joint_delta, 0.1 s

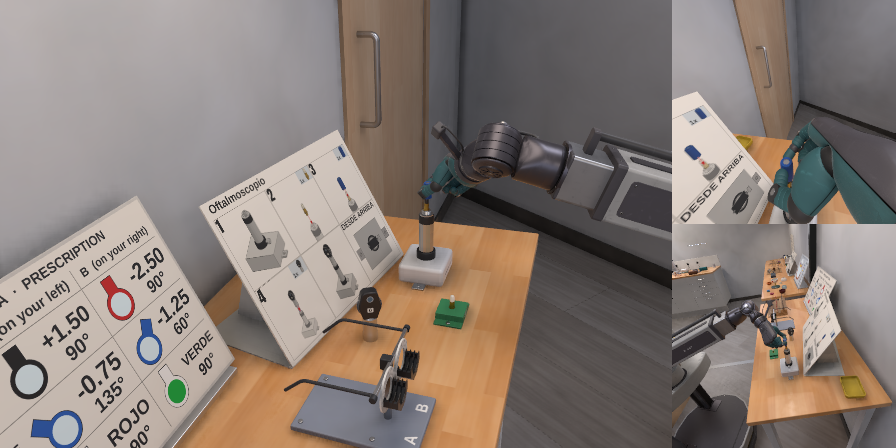R joints -27 107 45 -47 -77 116, 668 157 180, 67 17 -72, 24 -97 0, 0, tips 18 33 104, 19 60 104, 6 33 78, -8 29 71, -17 31 62. Torso joints 510. Base. Camera 125 1097 646, 57 -70 -44, -79 -61 -5

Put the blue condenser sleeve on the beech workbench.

R519513506515511471500t500501499i500496498m500500497r500500497l500500500 B500500500
